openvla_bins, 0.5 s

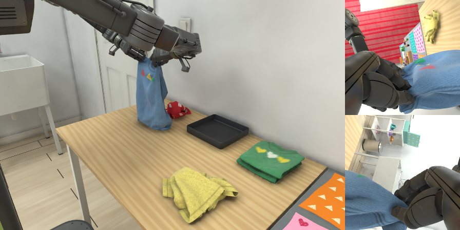R -59 -216 1033, -17 18 97, -98 -8 -16, 0, tips 15 36 103, 23 47 106, 3 48 106, -11 41 103, -23 42 92. L -142 -253 1114, 83 50 24, -8 -32 94, 0, tips 12 -34 106, 19 -44 106, 3 -44 106, -11 -39 103, -24 -40 92. Base. Camera 1311, -1 -91 -42

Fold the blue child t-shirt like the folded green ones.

100 182 124 115 127 127 0 128 128 128 128 128 128 128 128 128 128 128 128 128 128 128 100 182 124 128 128 131 0 128 128 128 128 128 128 128 128 128 128 128 128 128 128 128 128 128 128
